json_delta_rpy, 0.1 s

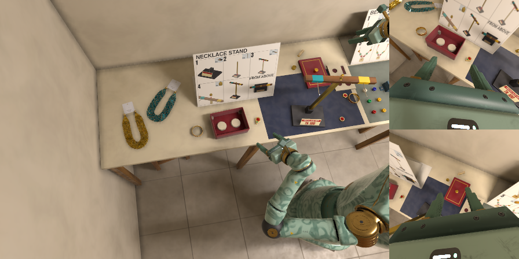R 661 -338 1163, 55 4 -84, 12 -99 3, 52. L 577 238 1013, 78 -11 -62, -14 -99 0, 79. Base. Camera 521 698 2109, 26 -21 -94, -64 -77 0

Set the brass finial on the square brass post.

{"right": {"position": {"x": 13.3, "y": -12.2, "z": -17.9}, "rotation": {"roll": -0.8, "pitch": 0.6, "yaw": -4.2}, "grip": 0.46}}
